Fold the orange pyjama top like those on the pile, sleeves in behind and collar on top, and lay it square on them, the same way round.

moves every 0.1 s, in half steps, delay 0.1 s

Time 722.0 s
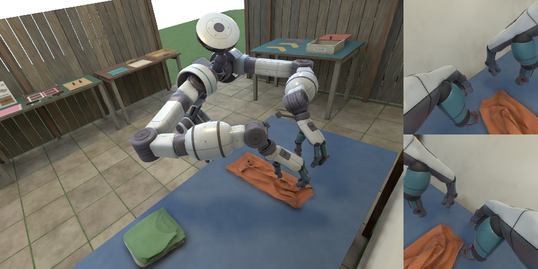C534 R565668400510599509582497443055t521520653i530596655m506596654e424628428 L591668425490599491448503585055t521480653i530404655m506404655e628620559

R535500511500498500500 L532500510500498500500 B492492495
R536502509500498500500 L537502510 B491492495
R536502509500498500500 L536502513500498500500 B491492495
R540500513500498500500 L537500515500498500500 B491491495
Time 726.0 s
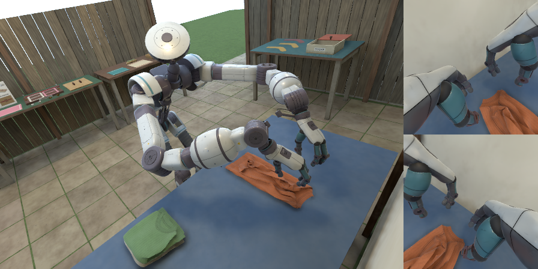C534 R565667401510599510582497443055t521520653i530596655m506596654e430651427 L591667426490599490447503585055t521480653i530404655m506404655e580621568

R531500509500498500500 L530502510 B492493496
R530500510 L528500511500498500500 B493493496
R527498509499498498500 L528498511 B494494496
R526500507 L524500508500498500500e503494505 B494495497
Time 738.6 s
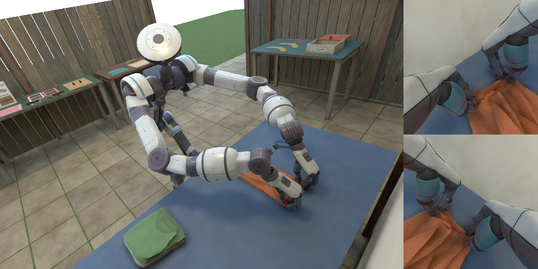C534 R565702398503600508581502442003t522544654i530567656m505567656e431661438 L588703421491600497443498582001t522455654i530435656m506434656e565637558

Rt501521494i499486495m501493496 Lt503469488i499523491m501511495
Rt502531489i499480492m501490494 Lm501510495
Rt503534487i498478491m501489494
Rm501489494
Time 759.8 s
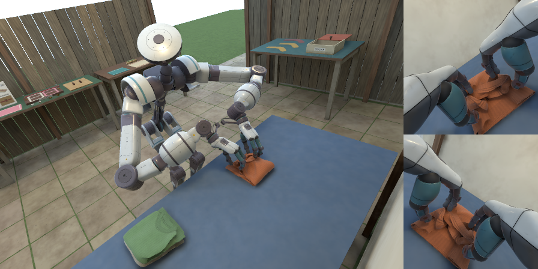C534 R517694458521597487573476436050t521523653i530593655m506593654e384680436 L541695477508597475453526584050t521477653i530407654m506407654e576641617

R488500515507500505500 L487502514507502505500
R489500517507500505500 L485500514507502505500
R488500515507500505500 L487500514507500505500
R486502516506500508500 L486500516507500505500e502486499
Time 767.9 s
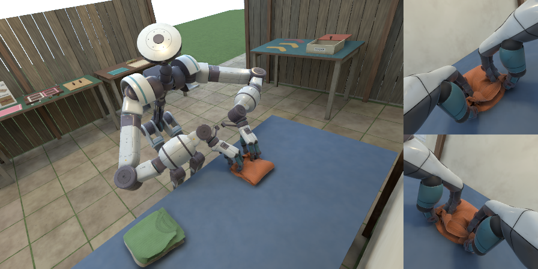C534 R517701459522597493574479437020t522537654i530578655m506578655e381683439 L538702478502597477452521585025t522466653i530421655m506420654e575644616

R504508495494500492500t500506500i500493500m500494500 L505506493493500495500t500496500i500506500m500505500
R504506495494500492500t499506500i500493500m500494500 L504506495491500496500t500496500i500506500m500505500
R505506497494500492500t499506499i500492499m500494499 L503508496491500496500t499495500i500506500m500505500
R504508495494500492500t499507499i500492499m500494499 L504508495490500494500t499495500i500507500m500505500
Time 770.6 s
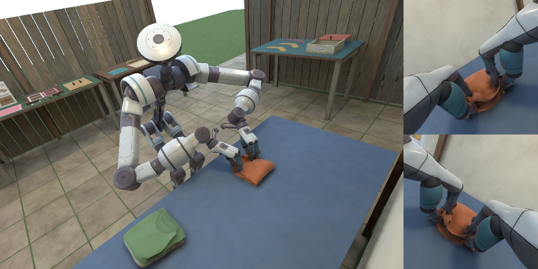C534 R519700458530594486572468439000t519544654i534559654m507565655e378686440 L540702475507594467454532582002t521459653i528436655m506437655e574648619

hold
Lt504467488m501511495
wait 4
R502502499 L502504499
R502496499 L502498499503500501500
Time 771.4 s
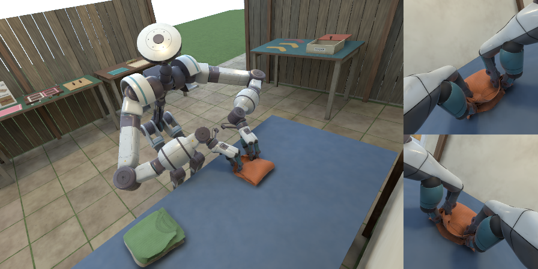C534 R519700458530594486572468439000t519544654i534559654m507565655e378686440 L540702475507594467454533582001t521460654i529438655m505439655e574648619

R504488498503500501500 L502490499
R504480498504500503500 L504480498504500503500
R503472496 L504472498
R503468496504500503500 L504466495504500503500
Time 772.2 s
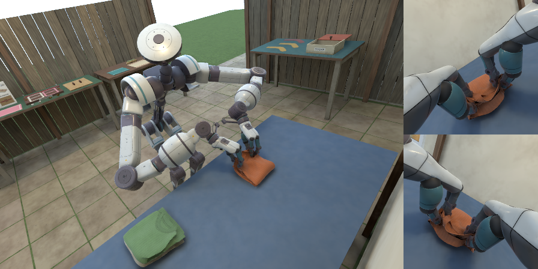C534 R520691457528595490573472437000t519544654i534559654m507565656e383682438 L541693474505596471453528584001t521460654i529438655m505440655e576642617

R507470492505500504500 L505470493504500503500
R507472492 L507472492504500503500
R509470491504500503500 L508470489504500503500
R508470489504500503500 L508470489504500503500
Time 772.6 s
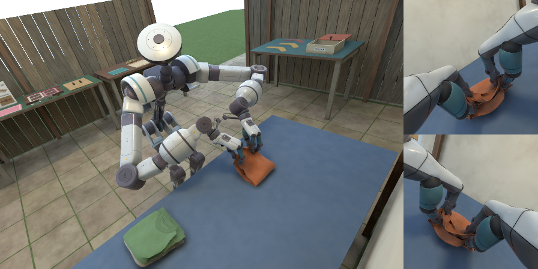C534 R521685455525596492573475437000t519544654i534559654m507565656e387678435 L542686473503596473452525584001t521460654i529438655m505440655e577638615

R510472488504500503500 L510472488504500503500
R512472487504500503500 L512472487504500503500
R513474486504500503500 L512474487504500503500
R510478488504500503500m500488494 L510476488504500503500e503480489
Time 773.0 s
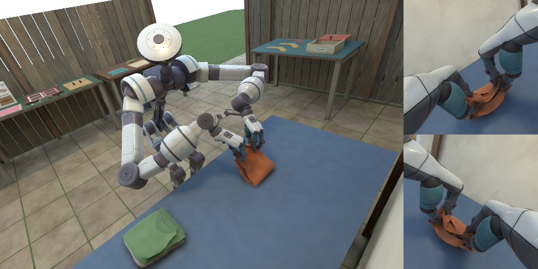C534 R523679453524597494574478436000t519544654i534559654m507565655e391675434 L544680470501597476452521585001t521460654i529438654m505440655e578635612

R508482489 L509484491e503484492
R505488493501500502500 L505488493501500502500m502509495e502488495
hold
hold
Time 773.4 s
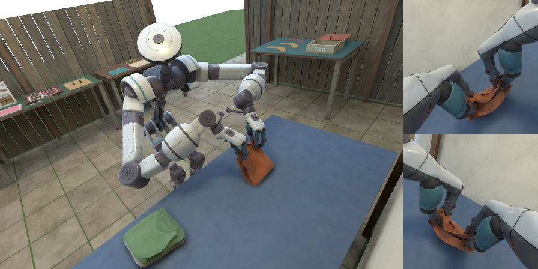C534 R525675451522598496574481436000t519544654i534559654m507565655e394673433 L546677468499597478451519585001t521460654i529438654m505440655e578631610

R500500500 Lt503466488
hold
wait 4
R502496499 L504496498
R504490495 L504492495
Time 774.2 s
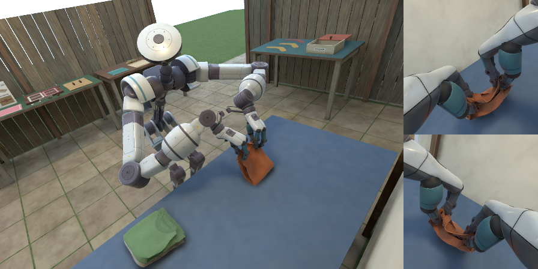C534 R525675451522598496574481436000t519544654i534559654m506565655e394673433 L546676468499597478451519585001t521460654i529438654m507439655e578631610

R507484492503500501500 L506486495
R509480491e512484492 L507482492503502501500
R511476490 L510476488
R512472487501502502500 L512470487501502502500
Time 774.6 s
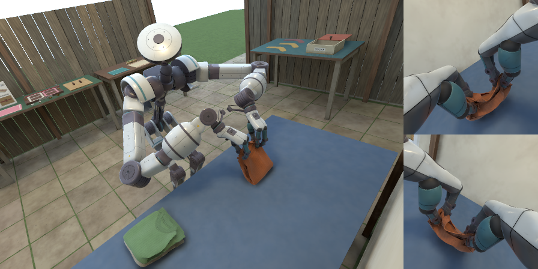C534 R527672449521598497574482435000t519544654i534559654m506565655e396671432 L547674467499598478452518586001t521460654i529438654m507439655e578630609

R514466484504502503500 L515466486502500504500
R518464482 L516464483504500503500
R518466482503502501500 L517464480504502503500e502474481
R518466482503502501500 L519464479e502474486
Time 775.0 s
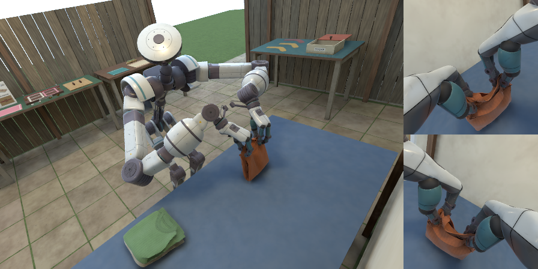C534 R530665446520598499574484435000t519544654i534559654m506565655e400667431 L550667464497598480452516586001t521460654i529438654m507439655e579627606

R516466483504502503500 L520468481503502501500
R516468483502502504500 L520470481504504503500
R515474486501504502500 L519474479502504504500
R515476486501506502500 L519474479501506502500
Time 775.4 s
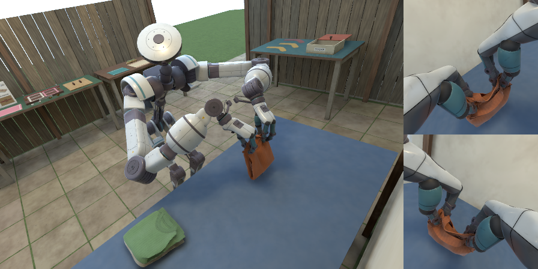C534 R533658443518598501573487433000t519544654i534559654m506565655e406663430 L554660459495598483454513588001t522460654i529438654m507439655e579622602

R514478488503510501500 L521476480500510500500
R515476490503514501500 L524476481500514500500
R516478492500516500500 L524480481503514501500
R519480493500516500500 L526480480503514501500
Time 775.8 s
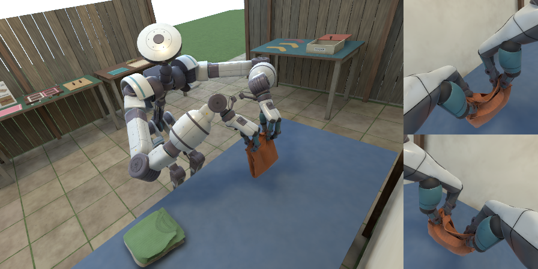C534 R536654440518598501568489428000t519544654i534559654m506565655e412660430 L558655455493598484460512591001t522460654i529438654m507439655e578620600

R519482493501516502500e532478502 L526482480500516500500
R518482495501514502500 L526482480500516500500
R519484497501514502500 L525482483500514500500
R517484498500514500500 L525484483501514502500e498490483
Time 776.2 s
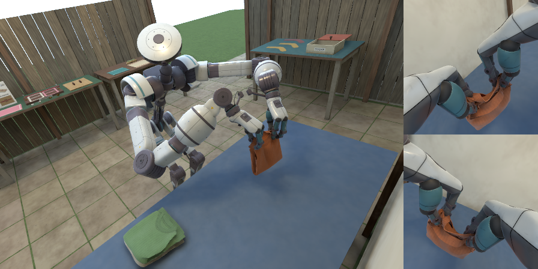C534 R540649438517599500560490420000t519544654i534559654m506565655e419656430 L564651451491599487470510595001t522460654i529438654m507440655e578618596

R517486498500516500500 L525488483501514502500
R516490496501516502500 L523490484500514500500
R517492498501514502500 L521492485500516500500
R517492498498514501500 L522492486500516500500
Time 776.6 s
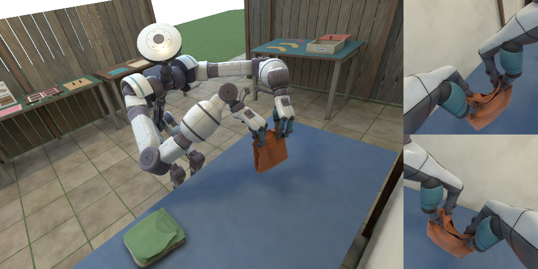C534 R544647438517599500550491414000t518544654i534559654m506565655e426654432 L569648447488599488481509598001t522460654i529438655m507440655e578617592

R516494501498516501500 L520494487500514500500
R516494501500516500500 L518494486500514500500
R514494502500514500500 L518496486500514500500
R516494501500514500500 L520496487500514500500
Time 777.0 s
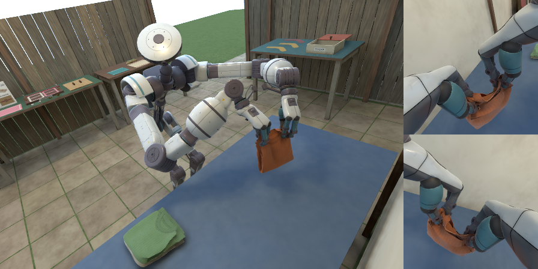C534 R547645437516599498540491409000t518544654i534559654m506565655e432652434 L573647444487599490492509599000t522460654i529438655m507440655e577618587

R517496503498516501500 L520494487500516500500
R516496505498516501500 L519494488500516500500
R515496503500514500500 L517496489500514500500
R515496503500514500500 L515498490500514500500e494496476
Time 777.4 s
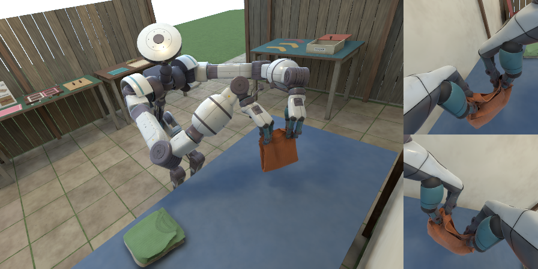C534 R551644438516599496530491405000t518544654i534558654m506565656e438650437 L577646442486599492503509600000t523460654i529438655m507440655e575619582

R513498504498514501500 L516498492499514498500
R512498505498512501500 L514498493499512498500
R512498505500508500500 L511498495500508500500
R508500503500506500500e511492503 L509500495500506500500
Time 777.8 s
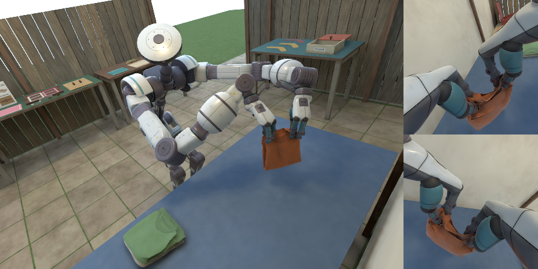C534 R554644439515599494520491402000t518544654i534558654m506565656e444649439 L580646440485599493513509599000t523460654i529438655m507440655e574619577

R504500503500506500500e504488500 L505500497500506500500
R503500501e504490500 L504498498
R503498501500502500500e502494499 L502498499502502499500
hold
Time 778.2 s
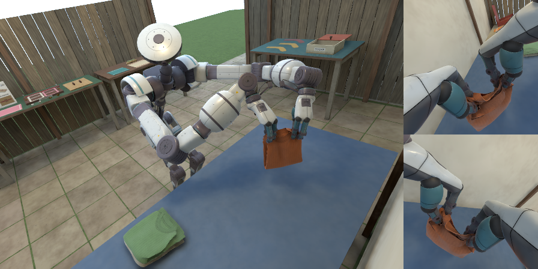C534 R555644439515599494516491402000t518544654i534558654m506565656e445647440 L582645439485599493517509598000t523460654i529438655m507440655e573619575

hold
hold
hold
hold
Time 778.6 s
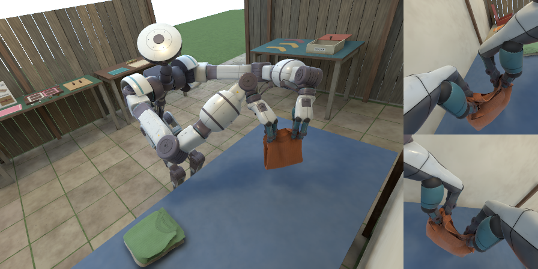C534 R555644439515599494516491402000t518544654i534558654m506565656e445646440 L582646439485599494517508598000t523460654i529438655m507440655e573619574

hold
hold
hold
hold
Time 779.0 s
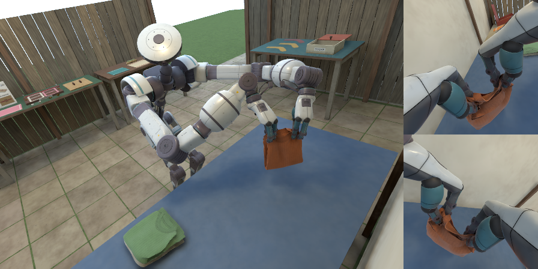C534 R555644439515599494516491402000t518544654i534558654m506565656e445646440 L582646439485599494517508598000t523460654i529438655m507440655e573619574

hold
hold
B500500494
B501500484
B503500472
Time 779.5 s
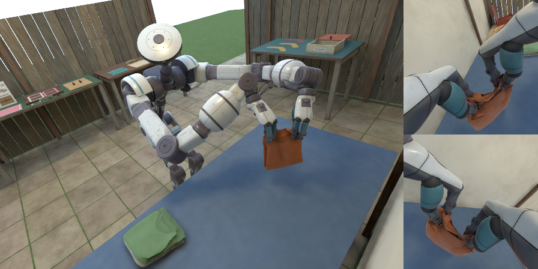C534 R554644438514599493515491402000t518544654i534558654m506565656e445646440 L581646438485599494518508598000t523460654i529438655m507440655e573619573

B504500461
B504500451
B505500442
Rt507532488 B506499435
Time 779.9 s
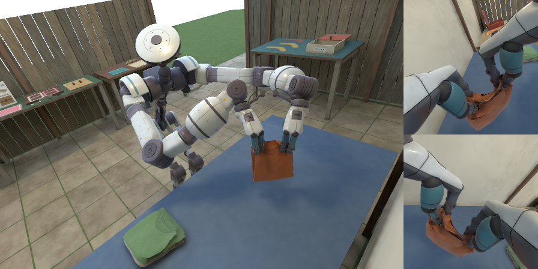C534 R535644419514599492503491400000t517544654i534558654m506565656e429646435 L561646416484599496530508595000t523460654i529438655m507440654e572619554

B506499429
B506500425
B507500421
B507500420
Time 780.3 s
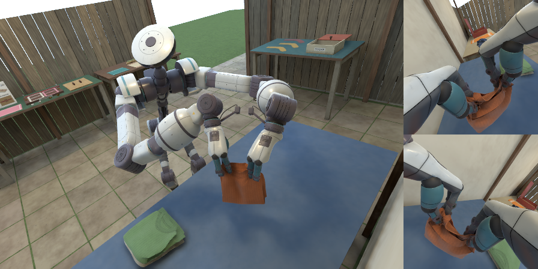C534 R497644393512599489481491402000t517544654i534558654m506566656e398646432 L522646384484599500550508586000t523460654i529438655m507440654e562619519

B507499421
B507499424
B506499427
L501498502498500501500 B506500433
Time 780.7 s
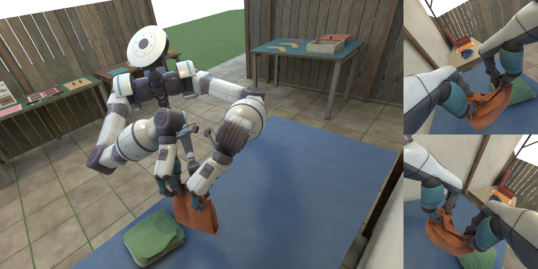C534 R451644375509599487459492409000t517545653i534558653m506566656e364647436 L473646361484599504569508572000t524460654i529438655m507441654e543619482

B505500441
Ri495485493 B504500449
B503500459
B503500469
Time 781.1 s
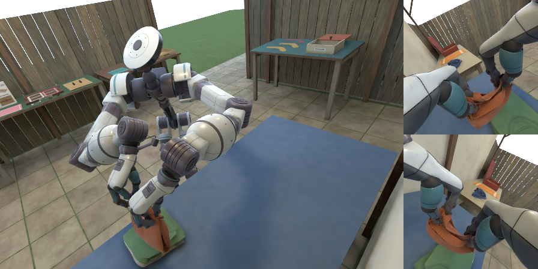C534 R415644370507599486444492417000t515545653i531559654m506566656e338647444 L435646351485599506580508560000t524459654i529438655m507441654e523619457

Ri499483492 B502500481
hold
hold
L503498501
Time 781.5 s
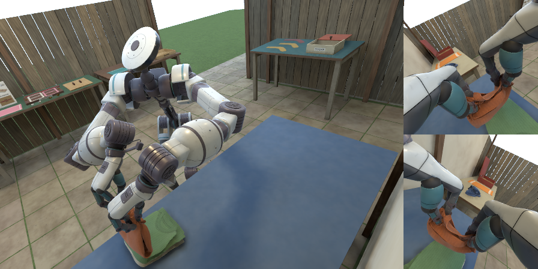C534 R405644369506599485440492420000t514545653i529559654m506566656e329647448 L424646350485599507583508556000t524459654i529438655m507441654e515619450

hold
hold
hold
hold
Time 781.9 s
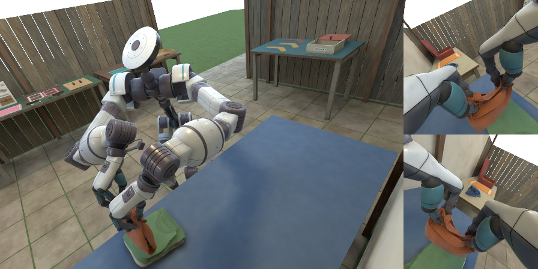C534 R406644369506599485441491420000t514545653i529559654m506566656e330646448 L424646350485599507582509556000t524459654i529438655m507441654e516619450

hold
hold
hold
hold
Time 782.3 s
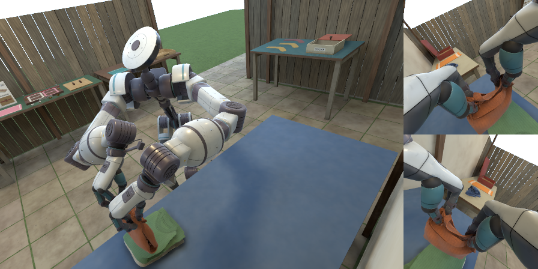C534 R406644369506599485441491420000t514545653i529559654m506566656e330646448 L424646350485599507582509556000t524459654i529438655m507441654e515619450

hold
hold
hold
hold
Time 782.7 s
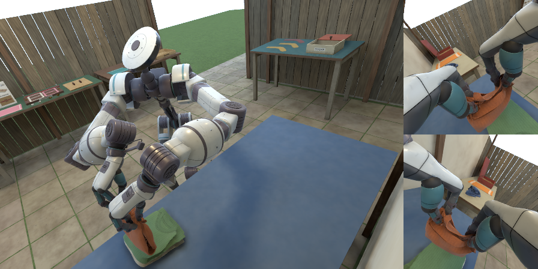C534 R406644369506599485441491420000t514545653i529559654m506566656e330646448 L424646350485599507582509556000t524459654i529438655m507441654e515619450

hold
hold
hold
hold
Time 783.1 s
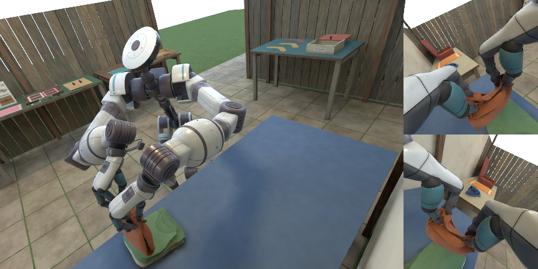C534 R406644369506599485441491420000t514545653i529559654m506566656e330646448 L424646350485599507582509556000t524459654i529438655m507441654e515619450

hold
hold
hold
hold
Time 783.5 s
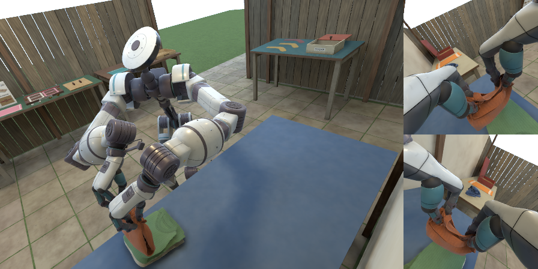C534 R406644369506599485441491420000t514545653i529559654m506566656e330646448 L424646350485599507582509556000t524459654i529438655m507441654e515619450

hold
hold
R496500500 L495500498
R492500497 L490500498
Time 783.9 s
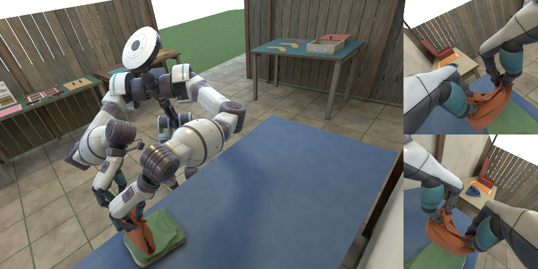C534 R406644369506599485441491420000t514545653i529559654m506566656e330646448 L424646350485599507582509556000t524459654i529438655m507441654e515619450

R487502496500502500500 L484502495500502500500
R482504496 L482502491500504500500
R479506495500504500500 L478504491
R475508495500504500500 L473506491500504500500
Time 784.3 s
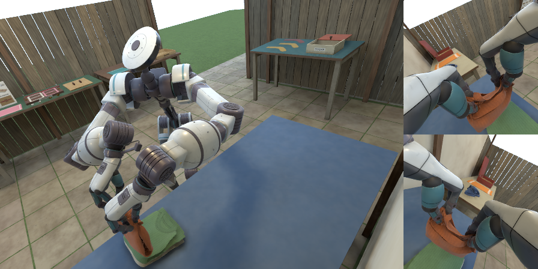C534 R403645368505599485440491421000t514545653i529559654m506566656e328647449 L421646348485599507583509554000t524459654i529438655m507441654e512619448

R475510495500504500500 L471510492
R475512495500504500500 L471512492499504498500
R480514497500506500500 L476514492497506499500
R483516497500506500500 L479516495498506501500
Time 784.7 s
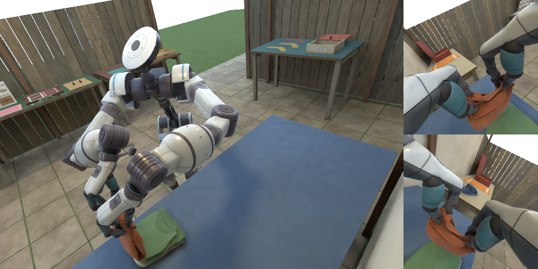C534 R397647367505599485437491423000t514545653i529559654m506566656e325648450 L415648347486599507585508552000t524459654i529438655m507441654e507620446

R487518500500504500500 L486518498500504500500
R490518503498504501500 L491518500500504500500
R496520505499504503500 L495520503498504501500
R499524507499502503500e494508505 L498524505497502504500e510512502
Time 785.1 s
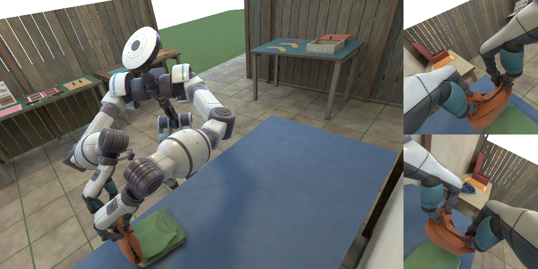C534 R395651367504599484434491425000t514545653i529559654m506566656e324651451 L412652346486599508587509549000t524459654i529438655m507441654e503622445

R504528507499502503500e494510505 L501528506497502504500
R505530509497502504500 L504530507
R507528510 L504528507497502504500
R507524510497500504500 L506524508497502504500
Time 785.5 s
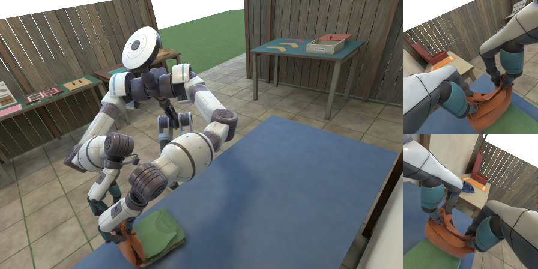C534 R395657369502598483434488426000t514545653i529559654m506566656e323653452 L412658348484598506587511548000t524459654i529438655m507441654e506626446

R510520511497500504500 L510520511497502504500
R514520513497502504500 L513520512497500504500
R517518516497502504500e499496498 L518518513497500504500
R520516517497500504500e493482495 L519516515497500504500
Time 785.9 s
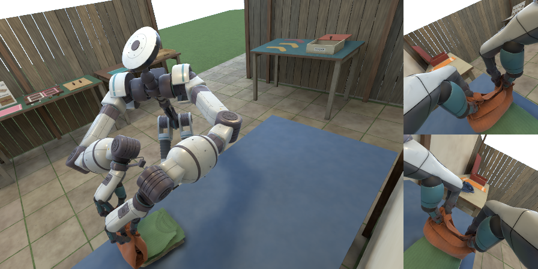C534 R397661371499598481433485427000t514545653i529559654m506566656e323656453 L414663350481598504587515547000t524459654i529438655m507441654e510630448

R520514517497500504500e492474493 L522516516498500505500
R521516519497500504500e496472493 L521514519498500505500
R521514519497500504500e498470492 L523514519497500504500
R523514518500500504500e500470491 L523514519496500505500
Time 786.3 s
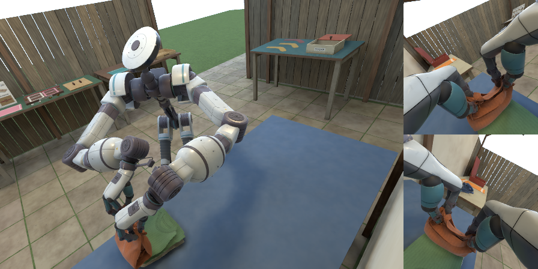C534 R402665375496597478434481428000t514545653i529559654m506566656e322652452 L418666353478598502586518547000t524459654i529438655m507441654e517634452

R523514518500500504500e502472490 L523516519
R523516518497500504500e504476491 L523518518497502504500
R520516517497500504500e503476492 L521518514497502504500
R519518515497500504500e505478493 L519518515498500505500
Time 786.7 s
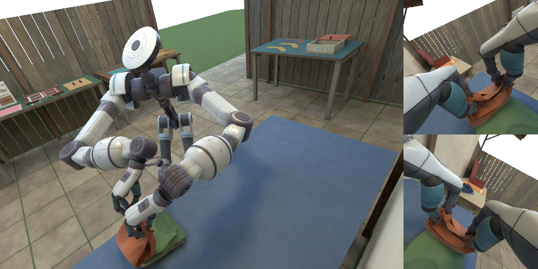C534 R407668378493597476434478428000t514545653i529559654m506566656e323646450 L423669357476597500586522546000t524459654i529438655m507441654e524637457

R519516515e505478493 L519518515498500505500
R519518515499500503500e508484494 L518520513497500504500
R518518513497500504500e512488494 L520520512497500504500
R519520515497500504500e512486494 L518520513497500504500
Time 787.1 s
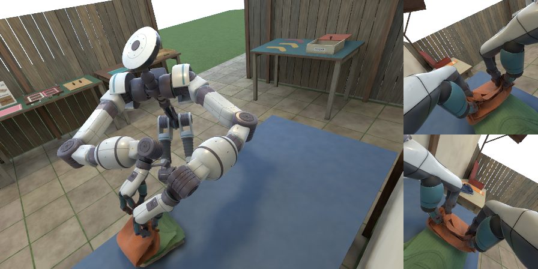C534 R410672381491596474435475428000t514545653i529559654m506567656e324642448 L427673360473596498585525546000t524459654i529438655m507441654e529641461

R519522515499500503500e512484494 L518520513497500504500
R516520514499500503500e512484494 L518520513497500504500
R515520512497500504500e514486493 L516522514497502504500
R515520512497500504500e517490494 L515522512497502504500
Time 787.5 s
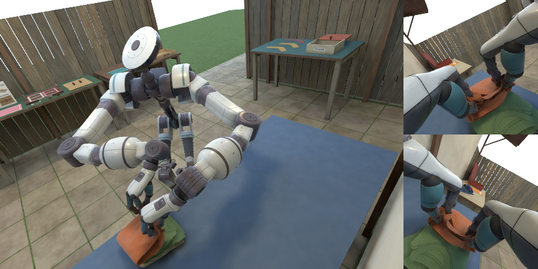C534 R414676384489595472436472429000t514545653i529559654m506567656e327639447 L431678363470595496584528545000t524459654i529438655m507441654e534644465

R515522512499500503500e515492495 L516524510497500504500
R514522511499500503500e513494495 L513522509497500504500
R513524509499500503500e514502497 L514524511
R512524510e511506499 L513524509498500501500
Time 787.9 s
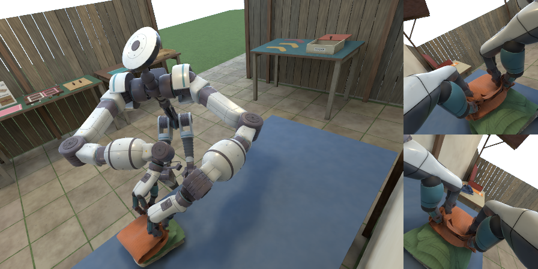C534 R417681386487595471436469429000t514545653i529559654m506567656e330637446 L434682365468595494584531545000t524459654i529438655m507441654e537648469

R511524508e511508499 L511524508
R511522508499500503500 L508524507
R507518505 L507518505501500502500
R506516504 L506516504
